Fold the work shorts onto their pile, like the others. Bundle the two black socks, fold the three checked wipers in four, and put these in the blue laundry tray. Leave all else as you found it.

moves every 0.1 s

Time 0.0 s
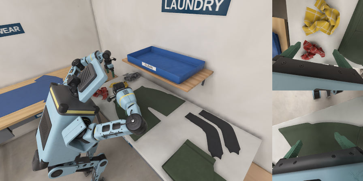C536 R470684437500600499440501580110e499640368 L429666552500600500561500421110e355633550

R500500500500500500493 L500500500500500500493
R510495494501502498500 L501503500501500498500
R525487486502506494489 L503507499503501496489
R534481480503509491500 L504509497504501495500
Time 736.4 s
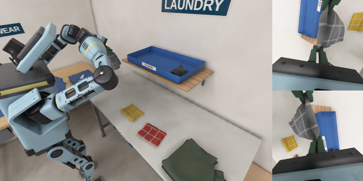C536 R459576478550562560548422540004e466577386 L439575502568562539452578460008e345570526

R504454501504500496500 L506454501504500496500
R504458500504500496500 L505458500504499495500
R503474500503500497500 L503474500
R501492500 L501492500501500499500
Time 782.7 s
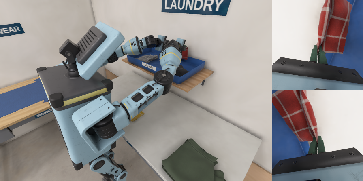C536 R594588500566529569522404519004e534590392 L569587529577529556478596481004e452590490

hold
hold
hold
R500507501 L500507501499500500500
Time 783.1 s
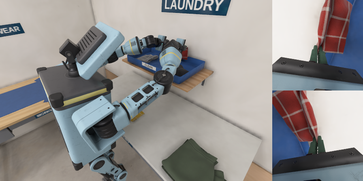C536 R594588500566529569522404519004e534590392 L569587529578529556478596481004e452590490

R500514501499500501500 L500513501
R500517501499500502500 L500515501499500501500
R499513500498500502500 L499513499498500502500
R495511496496500504500 L495511495496500504500
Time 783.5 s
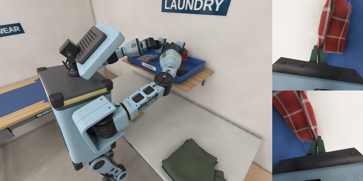C536 R594594500565532569524405521004e535593391 L569592530577532555476595479004e452592492

R490510492494500506500 L491510492494500506500
R488509490494500506500 L489509491494500507500
R488509490494500507500 L488509490494500507500
R489510490493500507500 L489510490493500507500
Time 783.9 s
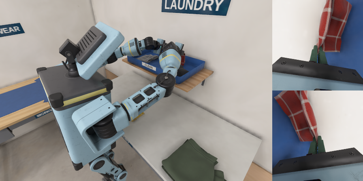C536 R589598496562544565533410529004e537593389 L564597526573544552467590471004e449592494

R489509491493499507500 L489510491493500508500
R489509491494500507500 L489509490494500508500
R489509490494500507500 L489509490494500507500
R490510490493500507500 L489510491493500507500e498495501
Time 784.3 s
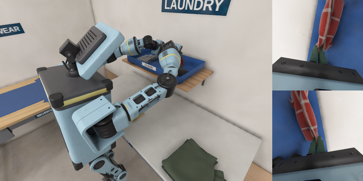C536 R584602492556556561543417537004e538592387 L559601521568556547458583463004e448592495

R490510491493500508500 L489511491493500508500
R489510492493500508500 L489510491493500508500
R489512491493500508500 L490512491493500508500
R490512491493500507500 L491511492493500507500
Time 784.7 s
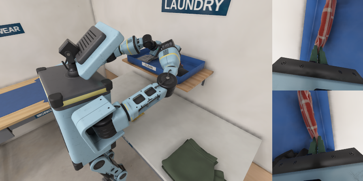C536 R580607489550567555551426544004e537591387 L555605518562567542450574456004e448591495

R491511491493499507500 L490511492493500507500
R490511492493499508500 L490512492493500508500
R490512492493500509500 L490512492492500508500
R491513492493500509500 L491513492492501508500
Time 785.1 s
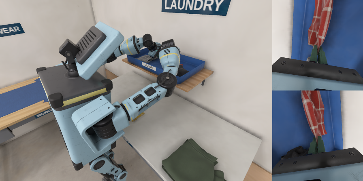C536 R575612485540579547560439552004e537591387 L550611514552579533441561447004e448591495

R493513493494499508500 L492512492493501507500
R496508496496499505500 L495507495495500505500
hold
hold
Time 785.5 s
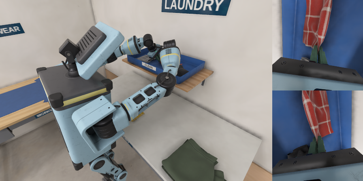C536 R573616483533584543564447556004e536592389 L548614512546584527436553444004e449591494

R499500500
hold
hold
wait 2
L500501500
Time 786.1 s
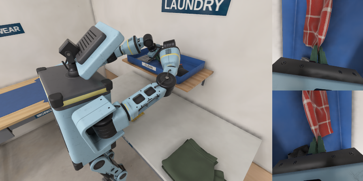C536 R573616483533584543564447556004e536592388 L548614512547584527436553444004e449591494

hold
hold
hold
R495501500498500502500 L495501501498500502500
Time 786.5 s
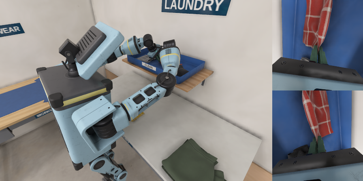C536 R573616483533584543564447556004e536592388 L548614512546585527436553444004e449592494

R490503500497500503500 L489503502497500503500
R487503501497500504500 L487503501497500503500
R487504500496500504500 L487504500497501504500
R489503498496500503500 L488504499497501504500
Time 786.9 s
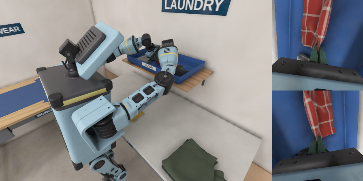C536 R567617483528588538567454558004e535591391 L542616513542588523433547442004e447592496

R489504496497500503500 L488504497497500504500
R489504496497500504500 L488504496497500504500
R489503495497500504500 L489503496497500504500
R489503495497500503500 L488504495497500503500
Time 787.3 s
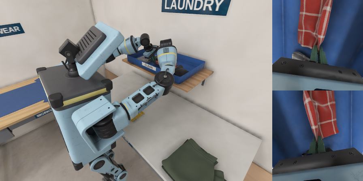C536 R563619481524591535569459560004e534591391 L537617511538591519431541440004e444593499

R489504494497500502500 L488504494497500503500
R489504493497500503500 L488504494497500504500
R490503493497500503500 L489504493497500504500
R494502496
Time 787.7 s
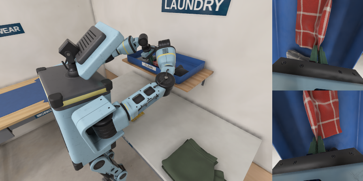C536 R558620479520593531570464561004e535592390 L532618508535592516430537439005e442594501

L498503499
hold
hold
R500498500500500501511 L499502500499500501510
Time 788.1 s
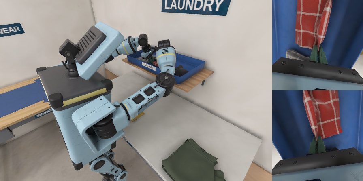C536 R558620479520593531570464561008e536592390 L532618508534593516430537439005e442594501

R499497500500500501518 L499500499499499501517
R498498499 L499499499499499501500
R497498498 L498497497
R496498496 L496497496
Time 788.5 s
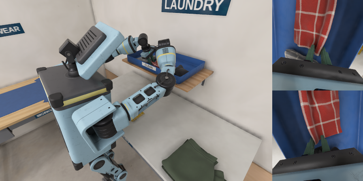C536 R557619478519593531571465561022e536592389 L531617507533593515430535438022e442594501

R495497495 L495497496e495496504
R494496495 L494496496
R494495496 L494495495
R495492496 L496492496
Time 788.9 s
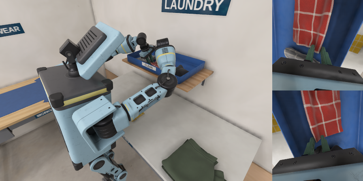C536 R555618476519593531571465561022e537592387 L529616505533593515430535438022e439593503

R496490496 L497490497
R497488497 L497488497
R497486497501500499500 L497485497
R496481497502500498500 L496481497501500498500
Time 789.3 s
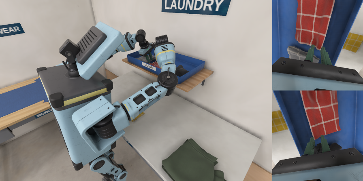C536 R553611475520593532570463561022e538589386 L528609504534593515430536438022e439590503

R496476497502500497500 L496477496503500497500
R495472496503500497500 L495472496504500497500
R495470496504500496500 L496470496504500496500
R495467495505500494500 L495467495505500494500
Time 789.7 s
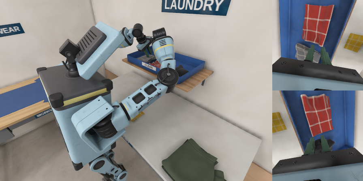C536 R551598473526589537568456559022e537583385 L526597502539590521433544440022e438585503

R495467494506500494500 L494466495505500494500
R496479496504500496500 L496478497504500496500
R498493499 L499494499
L501501501
